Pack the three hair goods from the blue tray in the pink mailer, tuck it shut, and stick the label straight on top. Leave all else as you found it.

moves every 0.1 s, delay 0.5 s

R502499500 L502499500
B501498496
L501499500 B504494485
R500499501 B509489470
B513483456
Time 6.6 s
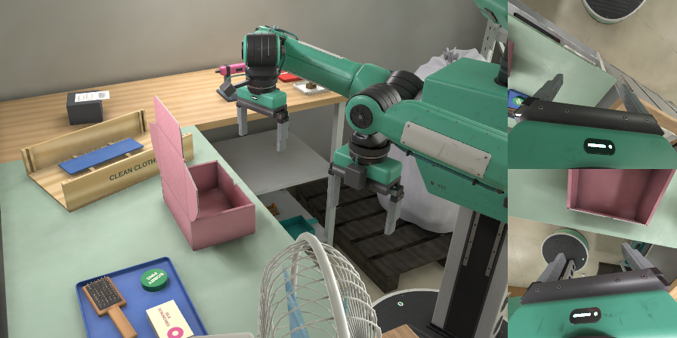C530 R507632511500600500427500569110e513601600 L551634437500600500573500432110e625591382

B516478443
B518474435
B519472429
B520471427
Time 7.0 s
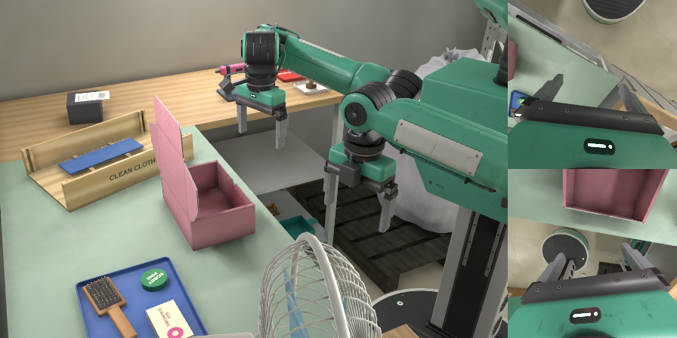C530 R506631515500600500429500571110e513601603 L547633440499600500571500430110e621591383

B520472427
B518474434
B516477440
B513482453
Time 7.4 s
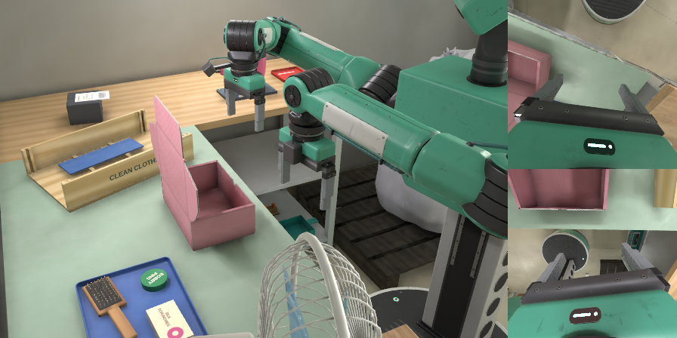C530 R495632542501600500443500582110e519602626 L523634461500600500558500419110e589591391

B510487464
B506492480
hold
hold
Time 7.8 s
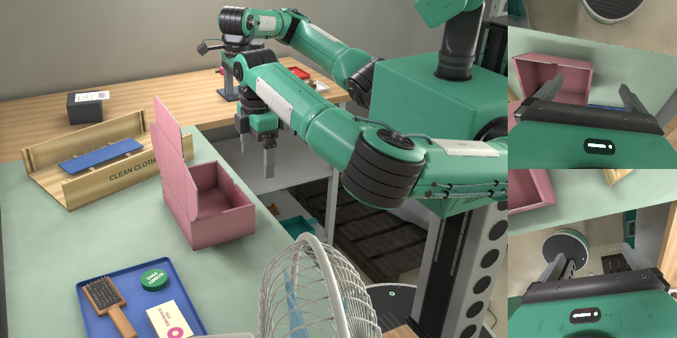C530 R491632577501600500461500592110e531601654 L501634492500600500540500408110e551591409

hold
hold
hold
hold
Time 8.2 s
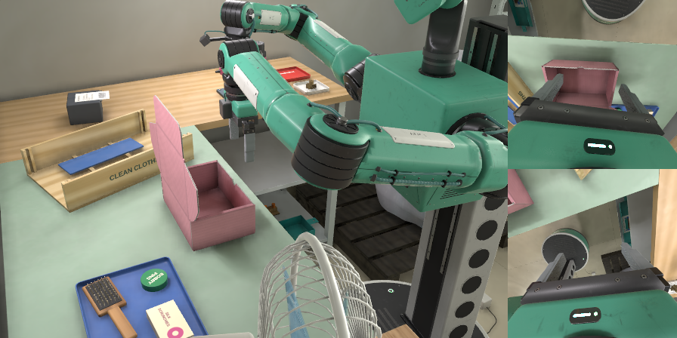C530 R491632592501600500469500595110e540601667 L494634506500600500531500405110e533591421

hold
hold
L504502485500493500497
L506505470499486501492
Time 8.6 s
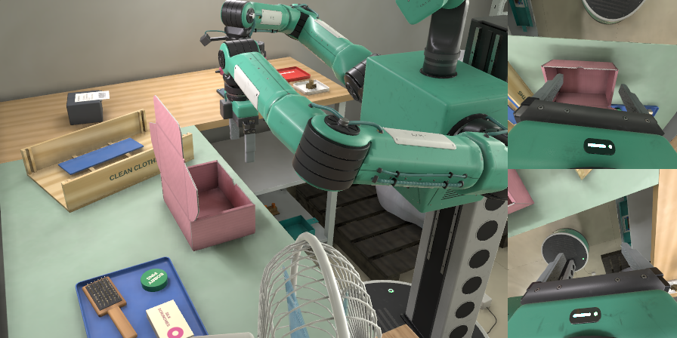C530 R491632591501600500469500595110e540601667 L494634505500600500532500405110e533591422

L507506454498480501500
L507506446498476501495
L507506442498474501500
L506506441497474500495
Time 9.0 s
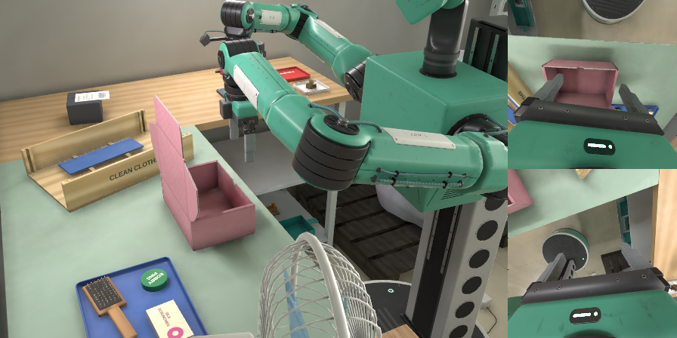C530 R491632591501600500469500595110e540601667 L494634505500600500532500405110e533591422

L502505441497474500500e528500466
L499504443498474501495
L494504443498473501500
L489505444497474501494
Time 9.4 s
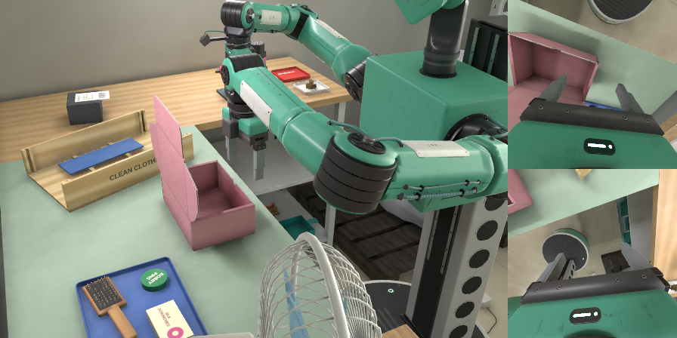C530 R491632591501600500469500595110e540601667 L496637485498600497560499420097e540592408

L482506446497474501500
L476509450497474500496
L470513454497473501500e499505499
L466517458498474501500e493506504
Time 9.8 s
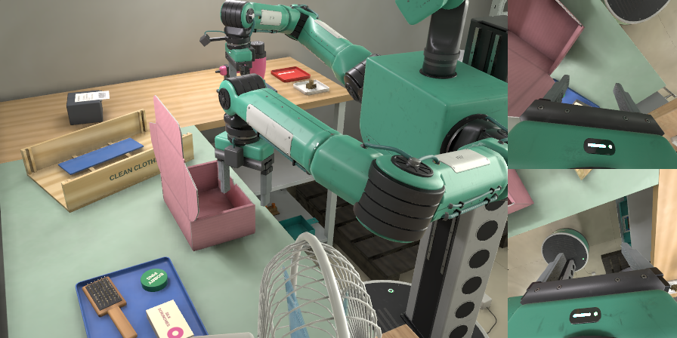C530 R491632591501600500469500595110e540602667 L496639460499600494586498450087e552593392

L463520462498474501500
L462524465497474501500
L462527469497475502500
L464526473497476502497
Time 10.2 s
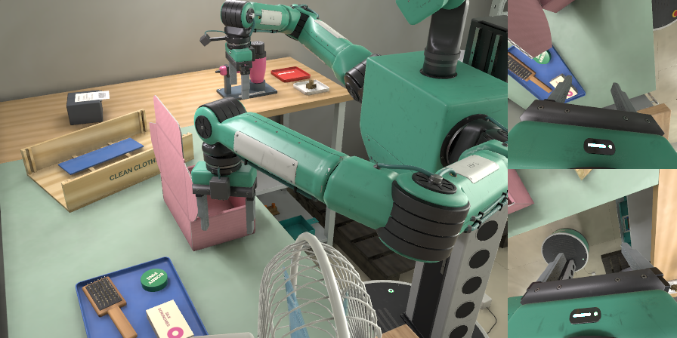C530 R491632591500600500469500595110e540602667 L487643438502600491599497487077e558595385

L472521480498481501497
L482514488498488501500
L491507494
hold
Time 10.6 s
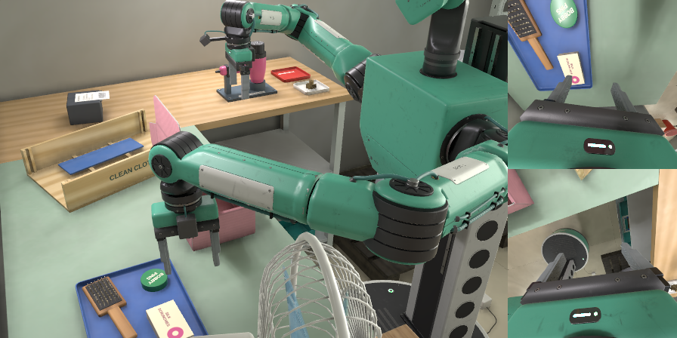C530 R491632591501600500469500595110e540602667 L471652421506599489596497526077e554599388

L501499500500500501500
hold
hold
hold
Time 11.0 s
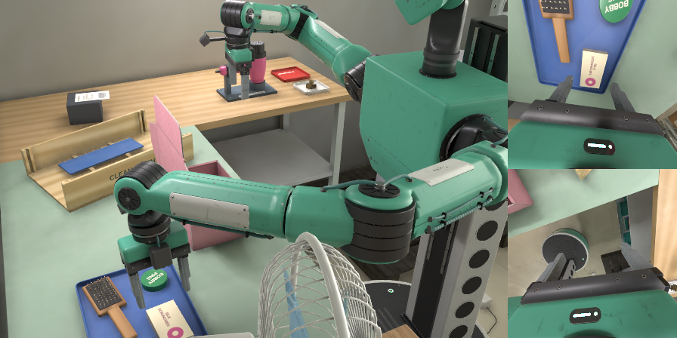C530 R491632591501600500469500595110e540602667 L460660414508599488587499549074e546604394

hold
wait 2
L502498500
hold
hold
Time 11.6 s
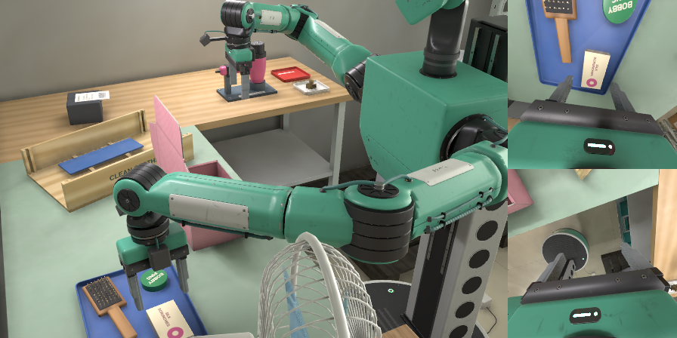C530 R491632591501600500469500595110e540602667 L460660414507599488587500549074e546605395

hold
L502509499
L503518498
L504525498
L503525497
L503524497
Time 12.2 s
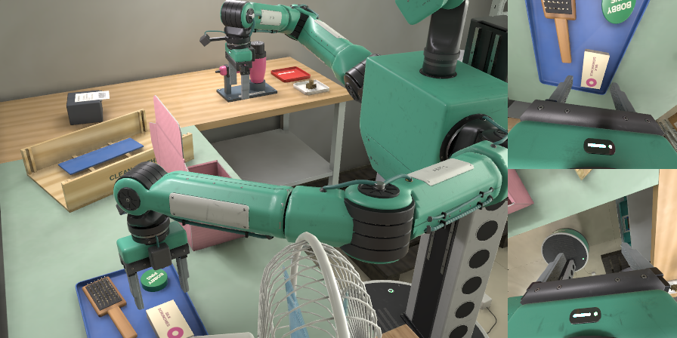C530 R491632591501600500469500595110e540602667 L460660414507599488587500549074e546604395

L503519497
L503513498
L502507499
L501502499
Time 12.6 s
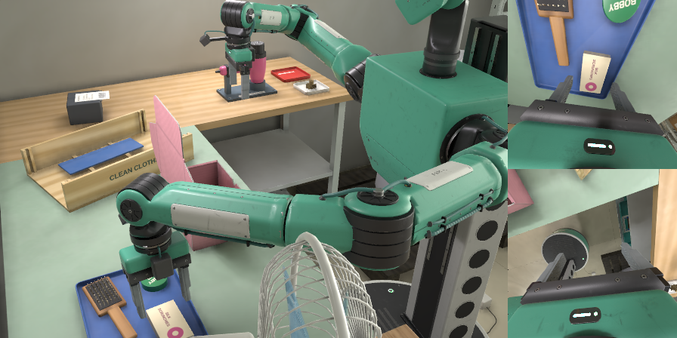C530 R491632591501600500469500595110e540602667 L461667413507599488587500549074e546608394

hold
hold
L502499500500500500497
hold
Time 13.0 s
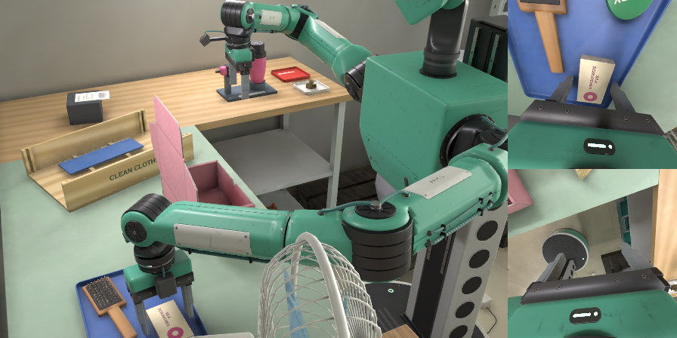C530 R491632591501600500469500595110e540602667 L461675412507599488587500549074e547612393

L501499499500500500497
hold
L501500500500500500497
hold
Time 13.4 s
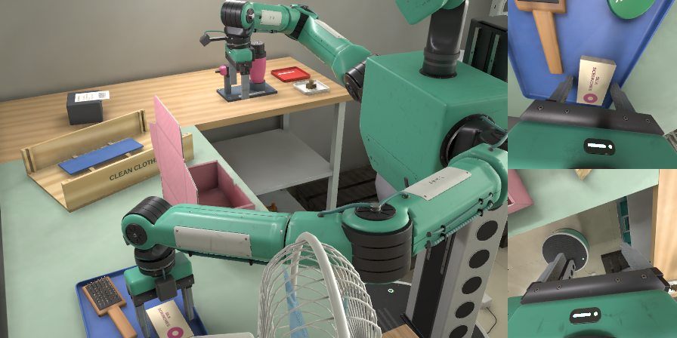C530 R491632591501600500469500595110e540602667 L461676412507599488587500549074e547612393

L502499500500500500497
hold
L501499499500500500497
hold
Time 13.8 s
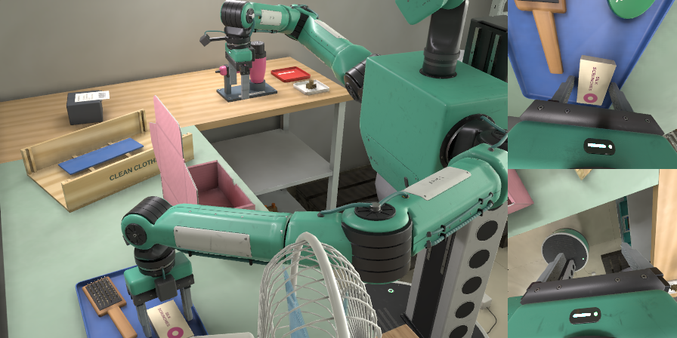C530 R491632591501600500469500595110e540602667 L461676412507599488587500549066e547612393

L501499500501500501497
hold
L502499499500500500497
hold
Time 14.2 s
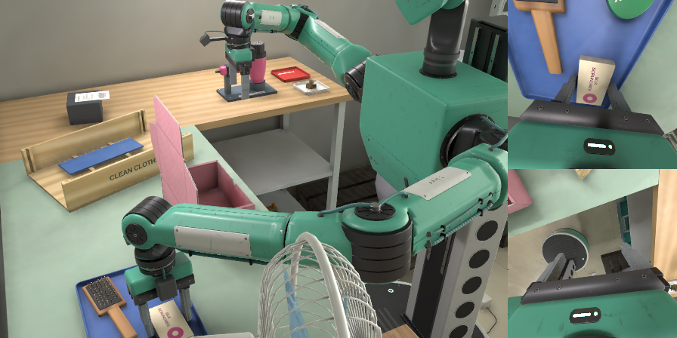C530 R491632591501600500469500595110e540602667 L462676412507599488587500549060e547612393

L501500499500500500497
hold
hold
L501493500
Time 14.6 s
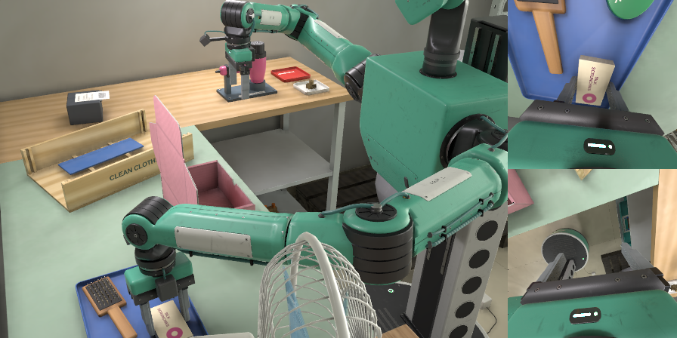C530 R491632591501600500469500595110e540602667 L461676412506599488587500549056e547612392

L502484501
L510473506
L519466512
L527463520e512478491
L531464525500501500500
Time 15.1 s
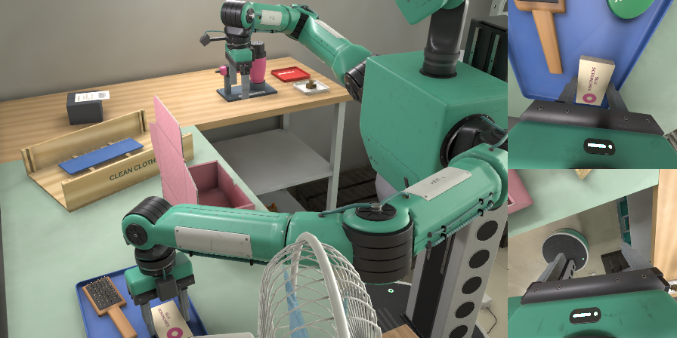C530 R491632591501600500469500595110e540602667 L462676412507599488587500549055e547612393

L532465529500505500500
L531466532500509499500
L528469536500515499500
L526472539501521500500
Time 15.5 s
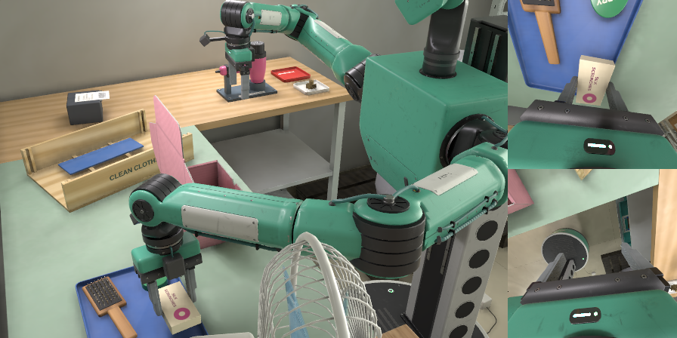C530 R491632591501600500469500595110e540602667 L466665416506599488587500549055e549607390

L523475543501523500500
L519479545500523499500
L514483550500523499500e485488519
L509488552501523500500e482489523
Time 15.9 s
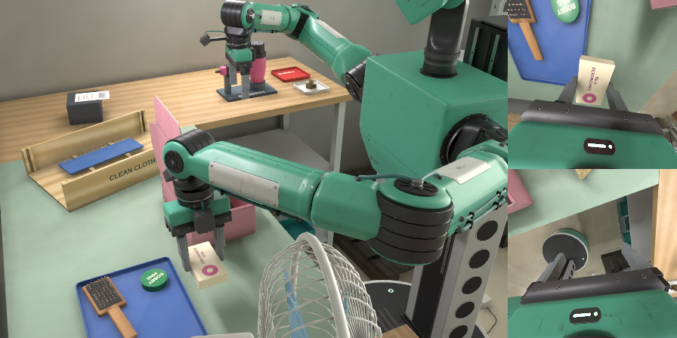C530 R491632591501600500469500595110e540602667 L479650429505599487591500541055e555598387

L503493554501524500500
L498499553501523500500
L492504553501523500500
L487506551500523500500
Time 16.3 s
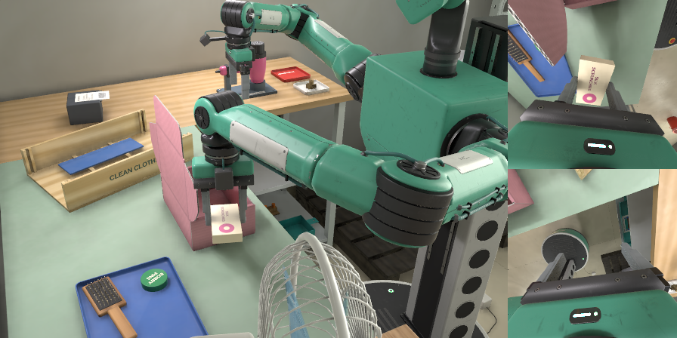C530 R491632591501600500469500595110e540601667 L488641448501599486600500508055e554593389

L484509550500523500500
L481512550501523500500
L478514547501522501500
L476515546501523501500
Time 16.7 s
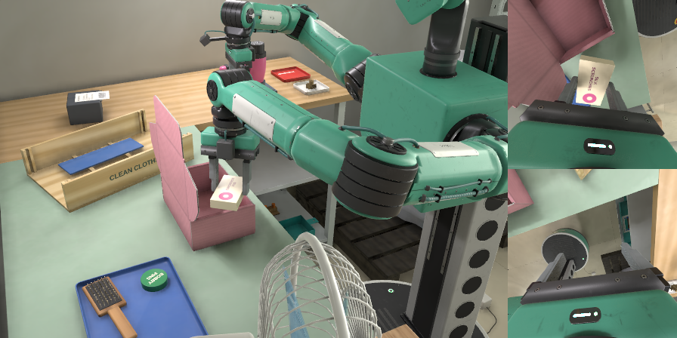C530 R491632591501600500469500595110e540602667 L488639471496599487596500474055e545590401

L474516543500523501500
L474516540500522501500
L480513531501517500500
L487508520501511501500
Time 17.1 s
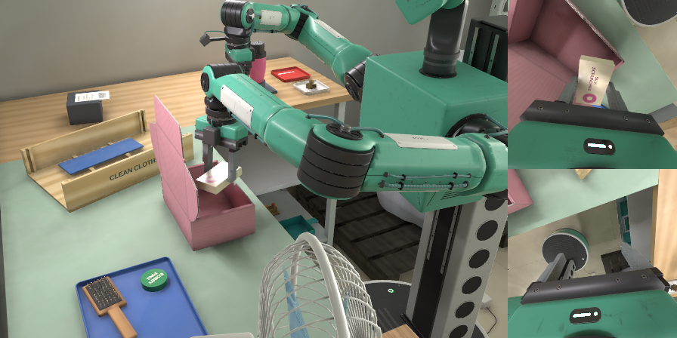C530 R491632591501600500469500595110e540601667 L480643493493599489582499443055e534593417

L494503507
L499500501500501501500
hold
hold
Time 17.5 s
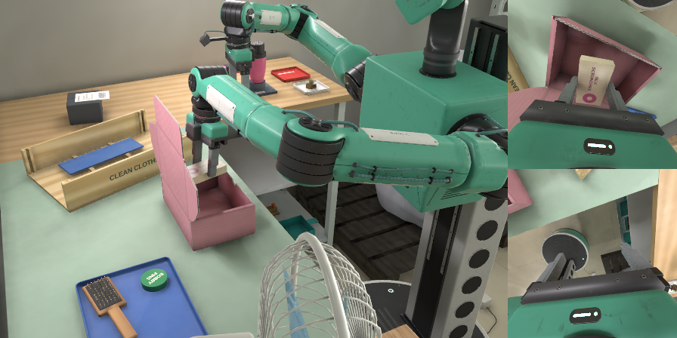C530 R491632591501600500469500595110e540601667 L470651511489599491559499419055e526598435

hold
hold
hold
hold
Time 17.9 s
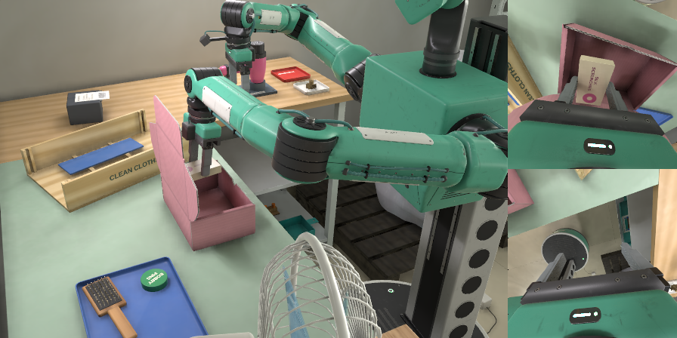C530 R491632591501600500469500595110e540601667 L467652515488599492554500416055e525600441

L501509499
L500520498
L499531498
L499535498
L499534498
L500529498
L501522499
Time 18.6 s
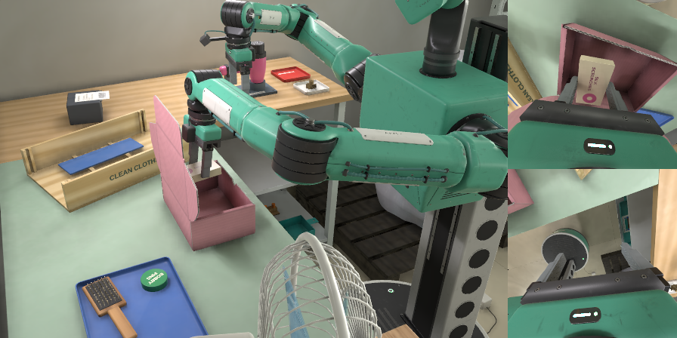C530 R491632591501600500469500595110e540601667 L467655515488599492554500416055e524601441

L502517500
L501511500
L501506499500500500513
L501502499
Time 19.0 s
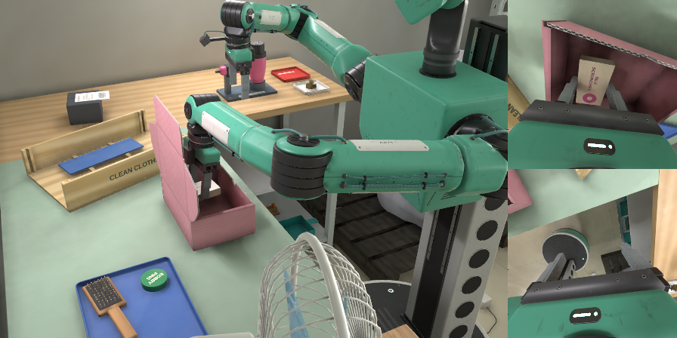C530 R491632591501600500469500595110e540601667 L466670514488599492554500416055e523608441

hold
hold
hold
hold
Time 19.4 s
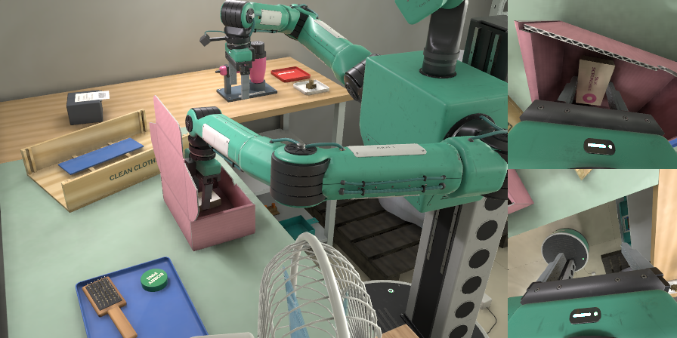C530 R491632591501600500469500595110e540601667 L466677514488599492554500416058e523613441

L502487499
L502473499
L504461499
L507455497
L516454488501497499500
L525455478501494499500e511473474
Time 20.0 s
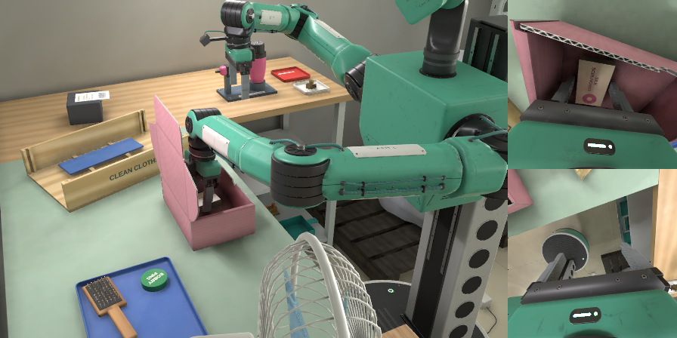C530 R491632591501600500469500595110e540601667 L466677514488599492554500416068e523613441

L528455470501493499500
L528457468501493498503
L525458464502493498500
L521460461502493499500
